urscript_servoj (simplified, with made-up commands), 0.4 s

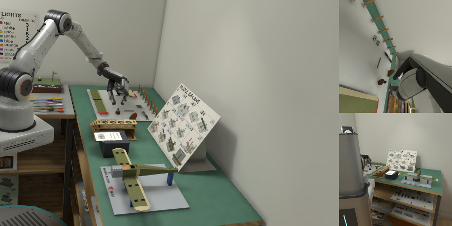R joints -21 45 83 -86 95 52, 656 11 80, -37 -52 -77, 70 -70 13, 11, tips 21 43 177, 22 89 178, 8 62 106, -14 57 94, -30 56 85. Torso joints 485. Base. Camera -599 -1291 793, 74 56 -38, 64 -75 16
servoj([-0.3687, 0.7786, 1.4503, -1.4923, 1.6564, 0.9071])
rq_move(235)
set_thumb([0.021, 0.043, 0.177])
set_index([0.022, 0.089, 0.178])
set_middle([0.008, 0.062, 0.106])
set_ring([-0.014, 0.057, 0.094])
set_little([-0.030, 0.056, 0.085])
set_torso([0.485])
set_base([0.000, 0.000, 0.0000])

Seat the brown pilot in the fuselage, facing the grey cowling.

servoj([-0.3164, 0.9110, 1.1922, -1.4707, 1.9373, 0.8149])
rq_move(234)
set_thumb([0.022, 0.043, 0.176])
set_index([0.023, 0.089, 0.178])
set_middle([0.008, 0.061, 0.106])
set_base([0.000, 0.000, 0.0004])
